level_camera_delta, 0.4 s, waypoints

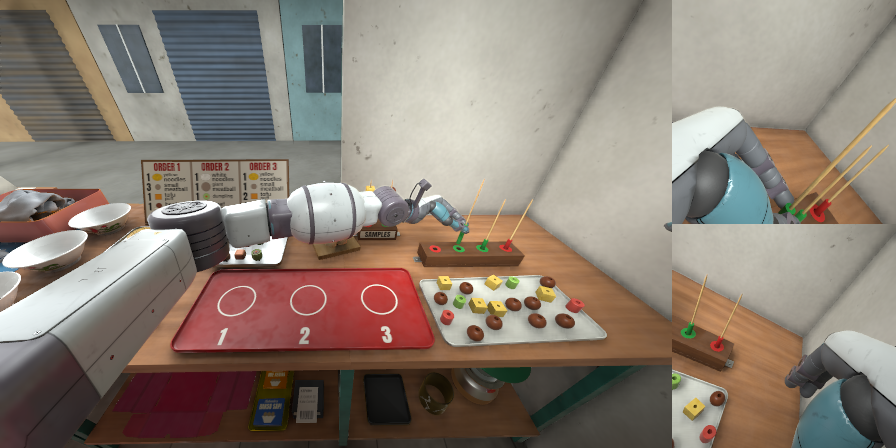R 648 238 284, 0 100 0, 17 0 98, 119, tips 21 -14 152, 30 130 154, 6 130 155. L 369 370 542, 83 44 -33, -35 -3 -94, 0, tips 21 -43 153, 24 -70 155, 9 -55 79. Base. Head 10 34. Camera 507, 0 56 83, 100 0 0

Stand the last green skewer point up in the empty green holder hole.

R499499500500500500500t500500500 L512516505498497498501t501496499i501504499m500500502 B499500500
